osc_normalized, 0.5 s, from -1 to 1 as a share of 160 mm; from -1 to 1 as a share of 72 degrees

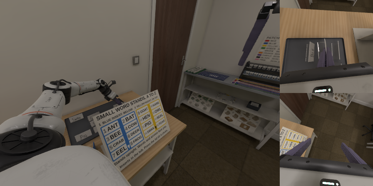R 562 35 521, 40 6 -91, 14 -99 0, 128. L 468 690 72, 50 -14 -85, 4 -98 18, 2. Base. Camera 129 68 586, 57 66 -50, 75 -66 0

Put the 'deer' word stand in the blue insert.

[0.000, 0.000, 0.000, 0.000, 0.000, 0.000, -1.00, -0.559, -0.036, 0.207, -0.024, 0.013, -0.054, 1.00, 0.000, 0.000, 0.000]
